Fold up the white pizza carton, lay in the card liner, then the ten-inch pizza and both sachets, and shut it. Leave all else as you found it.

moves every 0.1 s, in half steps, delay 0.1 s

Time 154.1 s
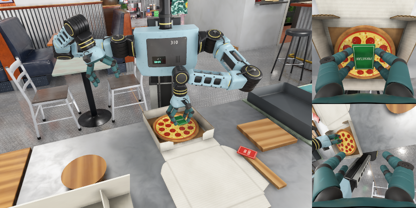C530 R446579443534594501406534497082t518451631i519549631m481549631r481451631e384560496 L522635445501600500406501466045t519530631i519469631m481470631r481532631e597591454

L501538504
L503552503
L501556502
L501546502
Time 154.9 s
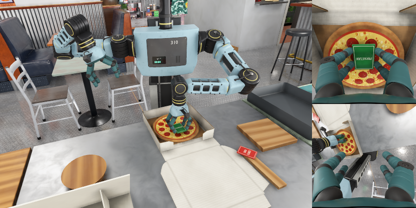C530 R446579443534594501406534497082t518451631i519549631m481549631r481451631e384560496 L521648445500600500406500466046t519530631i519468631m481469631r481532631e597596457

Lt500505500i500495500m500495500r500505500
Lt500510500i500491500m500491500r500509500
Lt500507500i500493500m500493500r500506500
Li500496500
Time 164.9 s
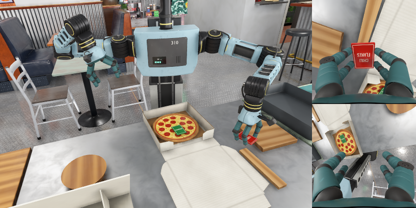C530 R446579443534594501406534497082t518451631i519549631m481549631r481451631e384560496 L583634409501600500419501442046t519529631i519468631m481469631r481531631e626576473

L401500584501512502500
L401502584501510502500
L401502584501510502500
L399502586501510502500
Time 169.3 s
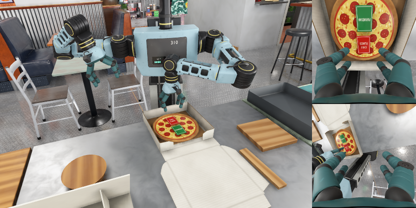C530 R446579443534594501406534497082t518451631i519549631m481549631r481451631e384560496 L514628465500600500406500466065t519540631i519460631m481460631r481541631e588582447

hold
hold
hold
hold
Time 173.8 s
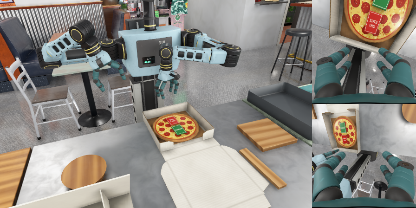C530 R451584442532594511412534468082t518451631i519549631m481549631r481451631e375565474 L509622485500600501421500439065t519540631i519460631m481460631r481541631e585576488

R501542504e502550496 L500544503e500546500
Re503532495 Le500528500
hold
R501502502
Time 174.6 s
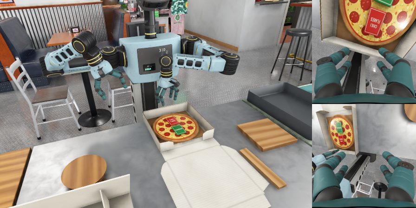C530 R451592442532594511412534468082t518451631i519549631m481549631r481451631e375574474 L509630485500600501421500439065t519540631i519460631m481460631r481541631e585585487

R545538448498498491500t500505501i500494501m500493501r500508501 L469506468487510501500t500496500i500506500m500506500r500494500
R560554426497498487500t500503500i500497500m500497500r500503500 L458508455484514500500t500495500i500504500m500504500r500495500
R566560418497498484500t500503500i500496500m500495500r500505500 L455508449482516500500t500495500i500505500m500505500r500495500
R568560419495500483500m500499500r500499500 L454508450482516500500t500495500i500505500m500505500r500495500
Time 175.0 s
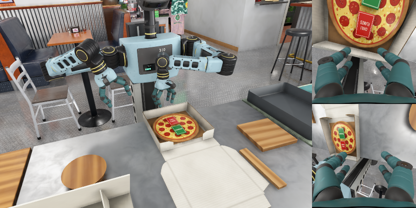C530 R458599433537592511414539467075t518454631i519546632m481545631r481456631e379577468 L504631479500600494417497444057t519537631i519463631m481463631r481537631e580584485

R567560422494500484500t500503500i500496500m500496500r500505500 L452508452479516500500i500506499m500506499r500494499
R567558422494500484500t500502500i500498500m500499500r500501500 L452508452479516500500t500496500i500504500m500504500r500496500
R568558419494500484500t500504500i500496500m500495500r500506500 L454508450480516499500i500504499m500504499r500496499
R568560417494500484500t500501500i500501500m500500499r500501500 L454506450480516499500t500493499i500509499m500509499r500491499
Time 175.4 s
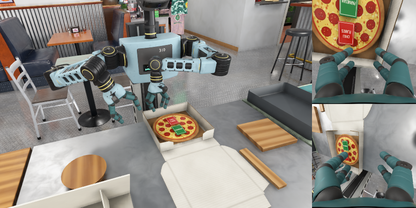C530 R470609418546588510418546466070t518457631i519543632m481543631r481458631e386583459 L495633469500599483412492453047t519532631i519468631m481468631r481532631e573583481

R566560418492500485500t500504500i500495500m500494500r500506500 L454508450480516499500t500495500i500505500m500505500r500495500
R568560419492500485500t500501500i500499500m500500499r500499500 L454508450480516499500t500495500i500504501m500504501r500496501
R568560419492500485500t500502500i500497500m500499500r500501500e565530462 L453508453480516499500t500498500i500502500m500502500r500498500
R568560419494500484500r500499500 L463506461479516497500t500494498i500508498m500508498r500492498
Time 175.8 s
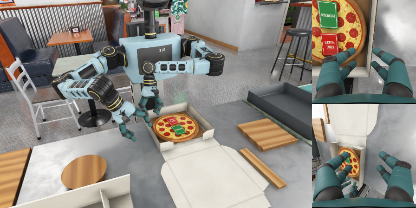C530 R481620404553584509423553464065t518460631i519541632m481540631r481461631e397590451 L487634460499596473408489462036t519526631i519474631m481474631r481526631e565582478

R568558419494500484500i500500499m500499501r500501500 L472504471480516499500t500499500i500502500m500502500r500498500
R568560419492500485500t500504500i500495500m500493500r500506500 L484502485486510499500t500496499i500506499m500506499r500494499
R566558421492500485500t500503500i500497500m500497500r500502500 Lt500501501i500500501m500500501r500500501
R555548436492500485500t500504500i500495500m500495500r500505500 L498498501497502500500t500497500i500506499m500506499r500495499
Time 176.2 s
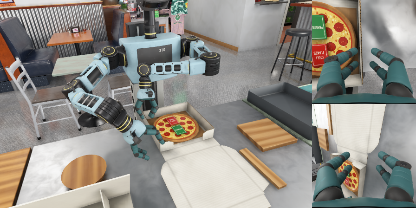C530 R493630389560579508428559462060t518462631i519538631m481537631r481463631e410595445 L482635455498593464405487471027t519522630i519479630m481479630r481521630e560580477

R541536453494500487500t500501500i500499500m500501500r500499500 Lt500500501i500501500m500501500r500500501
R524520473495502491500 Lt500496499i500506499m500506499r500494499
Rt500499500i500501500 Lt500500501i500497501m500496501r500503501
R503502497 Li500496501m500496501
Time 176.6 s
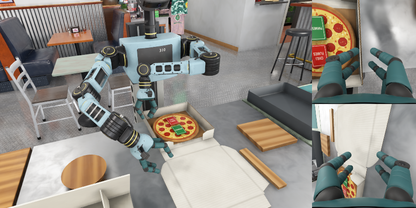C530 R499636381566575507433563461056t518464631i519536631m481536631r481464631e421598442 L482635455498593464405487471022t519520630i519483630m481483630r481518630e559580477

Lt500502501
L501500502
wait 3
R503496503
hold
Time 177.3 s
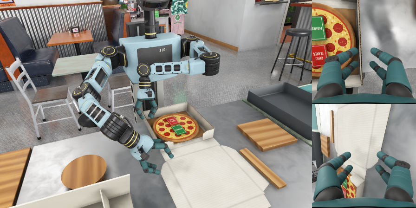C530 R499636380566575505432563461057t518463631i519537631m481537631r481463631e421598442 L482635455498593464405487471028t519522631i519478631m481478631r481522631e559580477

hold
hold
L501520502t500499500r500499500
L500540503t500498500i500501500m500501500
L498554501t500499500
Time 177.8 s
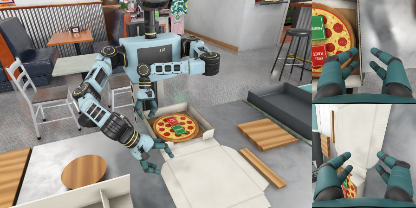C530 R500636380566575505432563461057t518463631i519537631m481537631r481463631e421598442 L482636455498593464405487471028t519522631i519478631m481478631r481522631e559580477

L498554501
L501538502
hold
hold
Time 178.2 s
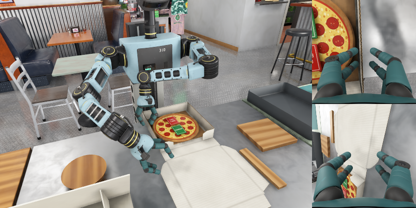C530 R500636380566575505432563461057t518463631i519537631m481537631r481463631e421598442 L482645454499593464405487471026t519521631i519479631m481479631r481521631e558584477

Lt500499500
Lt500495498i500507498m500506498r500493498
Lt500497499i500503500m500503500r500497500
Lt500494498i500508498m500508498r500492498
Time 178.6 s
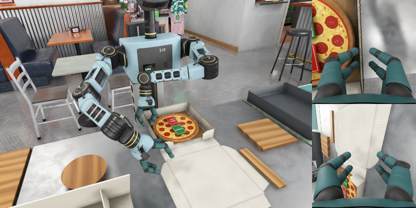C530 R500636380566575505432563461057t518463631i519537631m481537631r481463631e421598442 L482646454498593464405487471020t519518630i519482630m481481630r481518630e558585477

Lt500498501i500502501m500502501r500498501
Lt500495498i500509497m500508497r500491497
L503498503t500488496i500519492m500519492r500481492
Lt500485493i500523488m500523488r500477488
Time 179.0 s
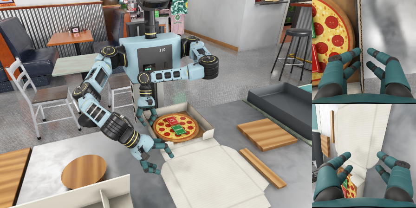C530 R500636380566575505432563461057t518463631i519537631m481537631r481463631e421598442 L482646455498593464405487471010t519513629i519487629m481487629r481512629e559585477

Lt500492497i500514493m500514493r500487494
Lt500506503i500495503m500494503r500505503
L503498503t500501501i500502500m500502500r500497500
Lt500495498i500510496m500510496r500489495
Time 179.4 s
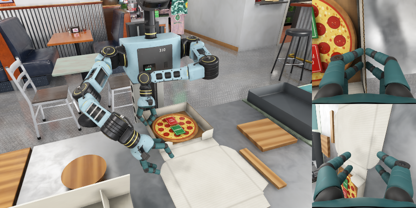C530 R500636380566575505432563461057t518463631i519537631m481537631r481463631e421598442 L482645455498593464405487471002t519510629i519492628m481491628r481509629e559585477

Lt500492497i500513494m500513495r500487494
Lt500495498i500510496m500509496r500489495
Lt500491496i500517491m500516492r500481490
L503500503t500488494i500520488m500520488r500478487
Lt500484491i500525483m500525483r500472481
Lt500483490i500526482m500526482r500471480
L503498503
L504494505
R501504504 L505490503r500471479
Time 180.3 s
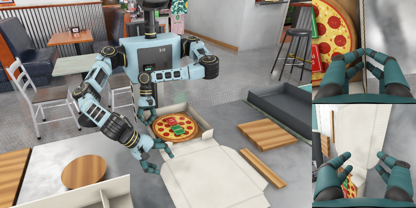C530 R500636380566575505432563461057t518463631i519537631m481537631r481463631e421598442 L482646455498593464405487471000t519508628i519495628m481495627r481507628e559585477

R503516503 L504488502
R503526503 L504480502
R503532503 L507468505
R503532503 L508456506
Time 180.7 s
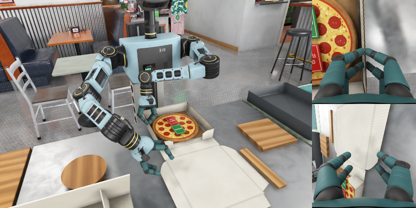C530 R500639380566575506432563461057t518463631i519537631m481537631r481463631e422599442 L483644455498593464405487471000t519508628i519495628m481495627r481507628e560584478

R501534504 L511450506
R501528504 L510458505
L507474505t500484491i500527481r500470479
R511504506
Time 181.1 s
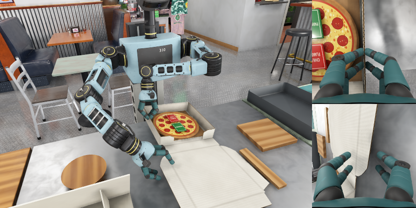C530 R500644380566575506433563461057t518463631i519537631m481537631r481463631e423601442 L485637455498593464405487471000t519507627i519494628m481495627r481507628e562581478

R529500512
R544498517
R553498520
R543496518 L500504503
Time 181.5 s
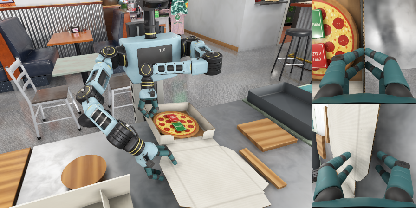C530 R504645382566575506432563461057t518463631i519537631m481537631r481463631e425601442 L485635455498593464405487471000t519507627i519494628m481495627r481507628e562580478

R527492513 L496516501
R511490506498500501500 L494528500
R503490503 L492534499
L493538501
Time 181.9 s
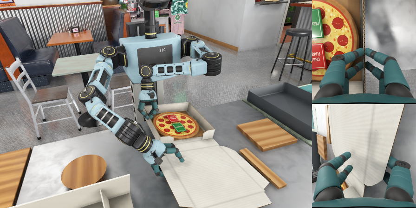C530 R509645384566575505432562461058t518463631i519538631m481537631r481463631e427601442 L484638455498593464405487471000t519507627i519494628m481495628r481507628e561581478

R500494503498500501500 L493538501
L494532502t500492496i500515492m500514492r500484491
L496518501t500499500i500499500m500501500r500501500
Lt500502500i500497501m500498500r500502500
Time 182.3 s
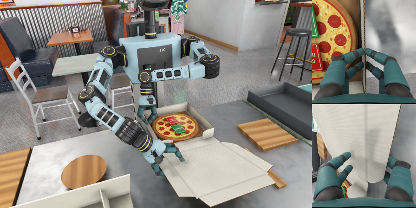C530 R509644384566575505432562461058t518463631i519538631m481538631r481463631e426601442 L483645455499593463405487471000t519508628i519495628m481494628r481507628e559584477

Rm500498500 L497500503t500503500i500496500m500496500r500504500
Rm500497500 L498498501t500501500i500499500m500499500r500501500
L498496501t500502500i500498500m500498500r500502500
R501496504m500496500 L498472501t500508501i500489501m500490501r500509501
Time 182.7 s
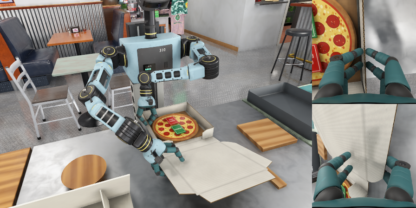C530 R509644383566575505432562460058t518463631i519537631m481539631r481463631e427601442 L482645455498593464405487471004t519511628i519491628m481491628r481511629e559584477

L498434501t500510502i500485502m500486502r500510502
L514408495500500503500t500510502m500487502r500511502
Rm500496500 L541404483498502507500t500507502i500493502m500493502
L570426471498502510500t500505501i500496501m500496501r500506501
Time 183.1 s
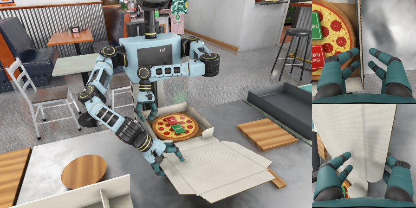C530 R509644384566575505432562460058t518463631i519537631m481538631r481463631e427601442 L482636454498593464405487471025t519520630i519479630m481479630r481519630e560580477

L595456459498504513500
Rm500497499 L608480453498504515500t500503500i500497500m500497500r500504500
L614494451499504517500i500498500
L615498449499504517500t500503500i500497500m500497500r500503500
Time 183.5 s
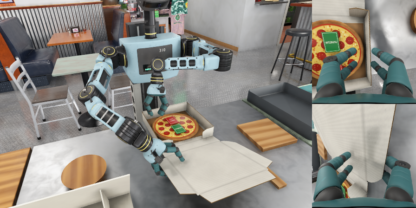C530 R509644384565575505432562460058t518463631i519537631m481537631r481463631e427601442 L496627447490592463406479474034t519525631i519475631m481475631r481525631e577578483

L615500449496504517500
L615500449496504517500t500502500i500498500m500497500r500502500
Rm500499500 L614502451496504517500m500498500r500502500
L614502451498504515500t500502500i500498500m500497500r500503500
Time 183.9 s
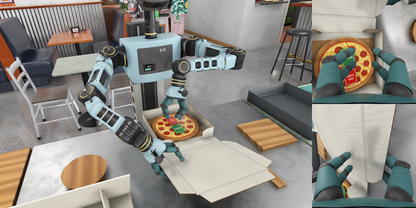C530 R509644384565575505432562460058t518463631i519537631m481536631r481463631e426601442 L516627438479590462408469477039t519528631i519472631m481473631r481527631e595581495

L615500449496504517500i500498500m500498500r500502500
L615500449496504517500t500503500i500497500m500498500r500503500
L615500449496504517500m500498500r500502500
L614500451496504517500t500503500i500497500m500497500r500503500
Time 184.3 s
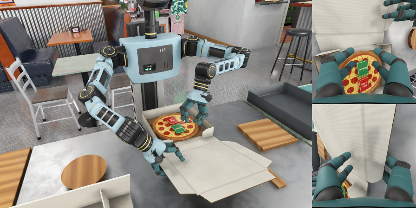C530 R510644384565575505432562460058t518463631i519537631m481536631r481463631e426601442 L536627429469587462411459480043t519530631i519470631m481470631r481530631e604584507

Rm500499501 L612500449496506517500m500498500r500502500
L612500449496506517500t500502500i500497500m500497500r500502500
L614500448496504517500
L612508449498504515500t500502500i500498500m500497500r500502500
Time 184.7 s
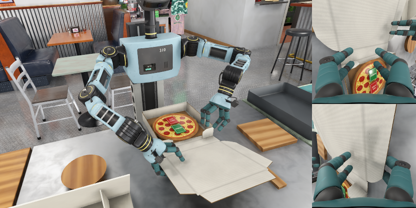C530 R510644384565575505432562460058t518463631i519537631m481538631r481463631e426601442 L555627420459583462415450483049t519533631i519468631m481468631r481532631e607586512

L609516452498504515500i500498500m500498500r500502500
L593540461498504515500t500502500i500498500m500498500r500503500
L566572472496504514500t500502500i500498500
Rm500497499 L536588484498502510500t500503500i500497500m500498500r500503500
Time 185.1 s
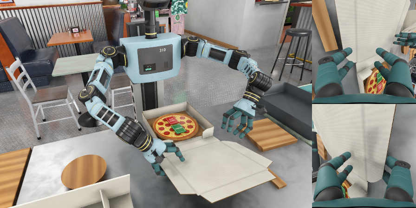C530 R510644384565576505432562460058t518463631i519537631m481538632r481463631e426601442 L574630411449577462420441486053t519534631i519466631m481465631r481534631e605589509

L514582495m500498500
L503556500
L498530504
hold
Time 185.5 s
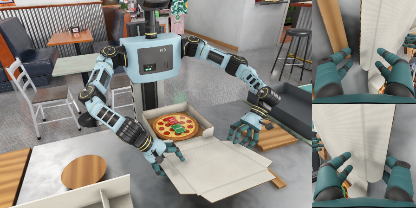C530 R510644384565576505432562460058t518463631i519537631m481537631r481463631e426601442 L579644409445575462423437488058t519537631i519463631m481464631r481537631e601595506

hold
hold
Rm500499500
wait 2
L498496501
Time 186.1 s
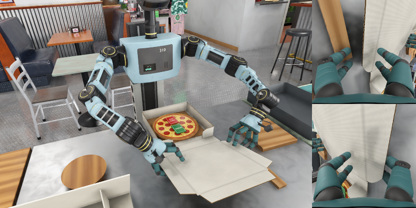C530 R510644384565575505432562460058t518463631i519537631m481537631r481463631e426601442 L579645409446575462423438487058t519537631i519463631m481463631r481537631e601596506

L497496503
L497496503
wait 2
L489500499498498501500
L479502497t500499500i500502500m500502500r500498500
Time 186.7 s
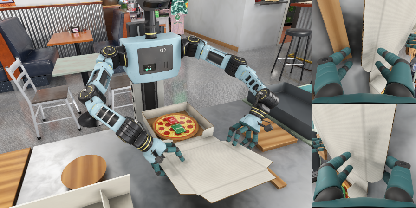C530 R510644384565575505432562460058t518463631i519537631m481537631r481463631e426601442 L579645409446575462423438487058t519537631i519463631m481463631r481537631e601596506

L471504494i500501500m500501500r500499500
Rr500501500 L467502492
R498500501t500505499i500493499m500493499r500507499 L465500491t500495500i500507500m500507500r500493500
R497502500500500503500t500510499i500485498m500484498r500515498 L468498491t500496500i500504500m500503500r500496500
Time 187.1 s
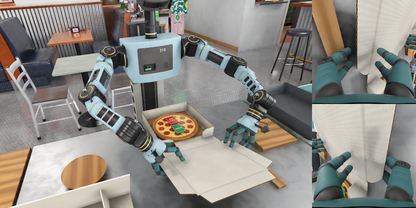C530 R510644384565575505432562460058t518463631i519537631m481537631r481463631e426601442 L575646407445574461423437487057t519537631i519464631m481464631r481536631e600596505

R494502500498500504500t500518497i500473494m500472494r500527494 L479498494500498497500t500492500i500511499m500511499r500489499
R494502500t500517496i500474492m500473492r500526492 L490498498502498496500t500497500i500502500m500502500r500498500
R494504500t500497501i500506501m500505501r500493501 L498498501500498494500t500495499i500508499m500509499r500491499
R496504498498500504500t500492503i500513504m500513504r500486504 L501500502500500494500t500500501i500500501m500500501r500500501
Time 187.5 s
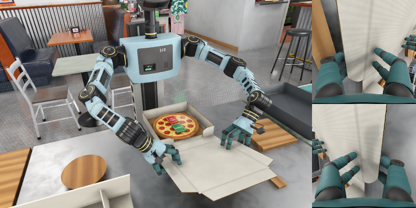C530 R509645383564576505431560460019t519480628i519515627m481516628r481485627e427601442 L571646406447575461423438486042t519530631i519472630m481472631r481528631e599596504

R495504497t500492503i500518505m500517505r500482505 L503500503502500496500t500496500i500505500m500505500r500495500
R496504498497500505500t500499501i500506502r500495502 L501500502503498495500t500493499i500510498m500510498r500490498
R497506500495502515500i500501501m500504501 L500502503507496483500t500490497i500514496m500515496r500486496
R500508503491506526500i500499500m500499500r500501500 L497506503510494472500t500501500i500499500m500500501r500500501
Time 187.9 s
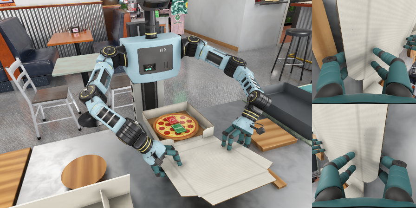C530 R508646382563578504430559459040t518472631i519529631m481530632r481471631e427601442 L571646406449577462421440485033t519526631i519476630m481475631r481523631e599596503

R501510502488508535500t500505499i500492499m500490498r500507499 L496508501514492464500t500503502i500493502m500495502r500507502
R503510503485510537500t500510497i500485496m500482495r500515496 L496510501514490461500i500491503m500494502r500508502
R504508502485510537500t500515496i500477493m500475493r500522493 L494508500515490460500i500494502m500497500r500507501
R505508503485510537500t500514495i500478492m500478492r500520492 L493508498514490458500i500500501m500502499r500501500
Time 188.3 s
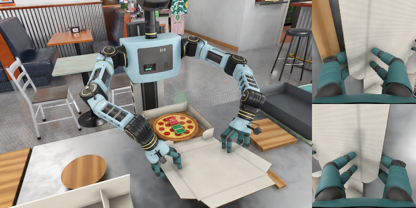C530 R508648382548588497419543459033t519476631i519525631m481526631r481477630e429598440 L572648406465587466413456478035t519525631i519474631m481473632r481524631e598592501

R507508502485510540500t500506498i500487495m500488496r500512496 L493506498514490458500t500496499i500509498m500510498r500493499
R508508503485510540500t500498501i500496499m500497499r500504499 L493506498514490458500t500492498i500517496m500517496r500486497
R510506505483510541500t500495502i500501501m500502501r500498502 L493506495514490458500t500487496i500524492m500524492r500478493
R510506505483508541500t500494503i500505503m500506503r500493504 L493508495516490457500t500486494i500527489m500527489r500471489
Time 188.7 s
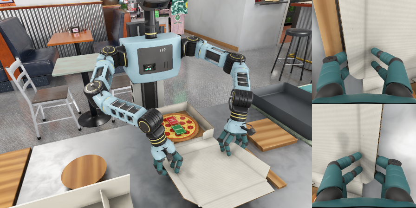C530 R508650382527595488410521462010t519487627i519513627m481512627r481489626e435594439 L571650405487595472407479471031t519522631i519475632m481476631r481526631e594588496

R511504504483508539500t500494503i500506503m500508504r500490505 L492508497514490458500t500492497i500518493m500517493r500478493
R511504504485508537500r500490505 L489506496514490461500t500506503i500494502m500492503r500506504
R514502504485508534500t500502500i500490498m500493499r500499503 L482498495511492464500t500509505i500492503m500491504r500515507
R515500505487508530500t500509497i500479493m500482494r500507499 L482496495511494467500t500508504i500493503m500491504r500518508
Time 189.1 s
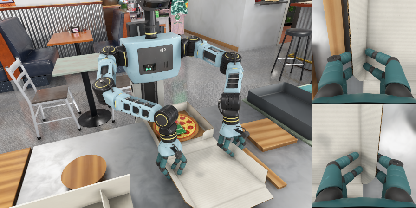C530 R509651382505598479406497465027t518481630i519524632m481521631r481489626e445591439 L571651405510598481407503464009t519511627i519486629m481488628r481505624e586585489

R512498505489506521500t500512496i500474490m500477491r500511497 L486496496506496476500m500495503r500520508
R509498508t500497502i500499500m500502501r500489505 Lr500520507
Rm500510503r500485505 Li500504500r500521507
Rt500492503i500507502m500511503r500483505 Li500506499m500502499r500522506
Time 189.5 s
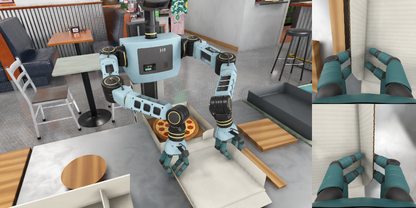C530 R510651381491596473406482470009t518489628i519514629m481511628r481492627e452590440 L570651404524596486409517462028t519519631i519475633m481477633r481511628e579584484

Ri500502500m500507502r500485504 Li500507499m500504499r500520505
Rm500504501r500487503 Li500508498m500505498r500519504
Ri500497499m500501501r500487504 Li500508497m500505498r500519503
R498500501i500495499 L498500501500500500500i500509497m500505498r500520503
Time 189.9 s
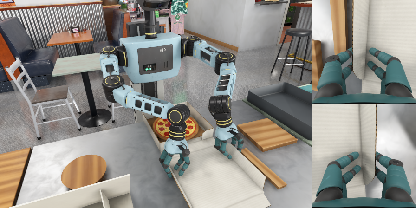C530 R511651382490596473406482470027t518481631i519524632m481523632r481484630e453590440 L570650404525596486409518462026t519519631i519477633m481477632r481517631e579584484

Ri500494499m500498500r500487504 Lm500505498
Ri500493498m500497499r500487503 Li500508497
Ri500492498m500496499 Li500508497m500504499r500518503
Ri500491498m500496499
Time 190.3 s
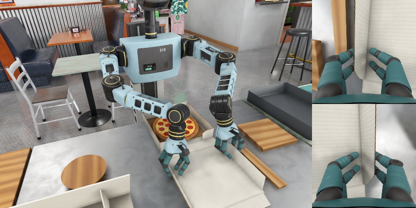C530 R510650382490596473407482470026t518481631i519524632m481523632r481482631e452589440 L571650404524596486409518462023t519519631i519480632m481481631r481520631e579584484

Ri500491498m500496499r500487503 Lr500516503
Ri500491497r500488502
Ri500491497m500497498r500488502 Lm500502500r500515502
Ri500491497 L492500499498500501500t500503500i500504498m500499500r500518502
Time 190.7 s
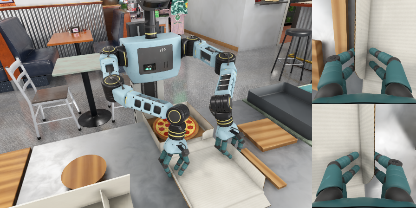C530 R510650382490596473406482470024t518481631i519521632m481520632r481481631e452589440 L571650404524596486409518462022t519519631i519481631m481482631r481521632e579584484

Ri500491497m500498499 L483490499495504510500i500503498m500498500
L472480498490508519500t500505500i500500498m500494500r500521501
L463474495487510527500i500500498m500495500
Ri500491497 L461472495487510530500t500505500i500500498m500493500r500503499
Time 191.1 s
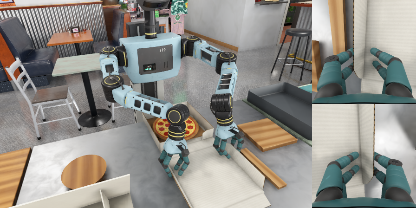C530 R510650382490596473406482470023t518481631i519520631m481519630r481481631e452589440 L569649404519597484408512463030t519522631i519476631m481478631r481534633e581584485

L457480490490508528500t500504500i500503498m500496499r500491498
Rm500499500 L454492490492506521500t500506500i500504498m500496499r500491498
L455504489495504512500t500504500m500500499
Rr500489503 L457512490t500505500i500507499m500502499r500500499
